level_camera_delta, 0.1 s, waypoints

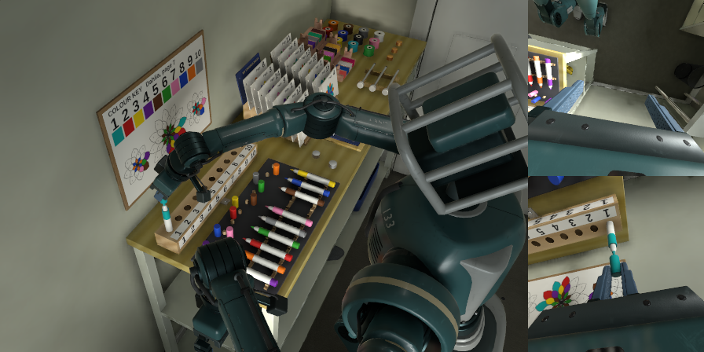R -242 839 796, -45 86 23, -46 -1 -89, 17. L -59 763 391, 0 100 0, -47 0 -88, 110. Base. Camera 1022, 0 70 71, 100 0 0

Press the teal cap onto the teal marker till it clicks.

R499514501500500500483 L500500500 B500500500
